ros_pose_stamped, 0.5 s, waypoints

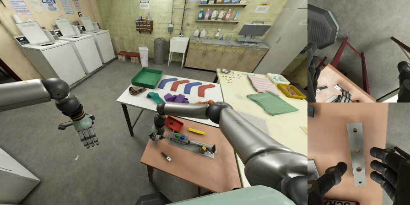R 527 -102 912, 3 5 -100, 47 88 6, 38, tips 0 -28 145, 23 27 147, 0 27 146, -23 26 147. L 497 285 1132, 1 -1 -100, 97 26 1, 126, tips 0 76 145, 23 -74 147, 0 -74 147, -23 -74 147. Base. Camera 138 -12 1656, 72 -12 -69, -16 -99 0
right_pose: {position: {x: 0.5273, y: -0.1017, z: 0.9117}, orientation: {x: 0.245, y: 0.969, z: 0.028, w: 0.006}}
right_gripper: {position: 0.0378}
right_thumb: {thumb_x: 0.0000, thumb_y: -0.0285, thumb_z: 0.1445}
right_index: {index_x: 0.0230, index_y: 0.0266, index_z: 0.1468}
right_middle: {middle_x: 0.0000, middle_y: 0.0271, middle_z: 0.1464}
right_ring: {ring_x: -0.0230, ring_y: 0.0264, ring_z: 0.1467}
left_pose: {position: {x: 0.4971, y: 0.2845, z: 1.1323}, orientation: {x: 0.610, y: 0.793, z: 0.000, w: 0.005}}
left_gripper: {position: 0.1261}
left_thumb: {thumb_x: 0.0000, thumb_y: 0.0757, thumb_z: 0.1449}
left_index: {index_x: 0.0230, index_y: -0.0741, index_z: 0.1465}
left_middle: {middle_x: 0.0000, middle_y: -0.0741, middle_z: 0.1465}
left_ring: {ring_x: -0.0230, ring_y: -0.0741, ring_z: 0.1465}
base: {forward: 0.0000, left: 0.0000, turn_left: 0.000}

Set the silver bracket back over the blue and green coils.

right_pose: {position: {x: 0.5274, y: -0.1016, z: 0.8900}, orientation: {x: 0.245, y: 0.969, z: 0.028, w: 0.006}}
right_gripper: {position: 0.0377}
right_thumb: {thumb_x: 0.0000, thumb_y: -0.0287, thumb_z: 0.1445}
right_index: {index_x: 0.0230, index_y: 0.0269, index_z: 0.1469}
right_middle: {middle_x: 0.0000, middle_y: 0.0277, middle_z: 0.1464}
right_ring: {ring_x: -0.0230, ring_y: 0.0263, ring_z: 0.1467}
left_pose: {position: {x: 0.4971, y: 0.2845, z: 1.1323}, orientation: {x: 0.610, y: 0.793, z: 0.001, w: 0.005}}
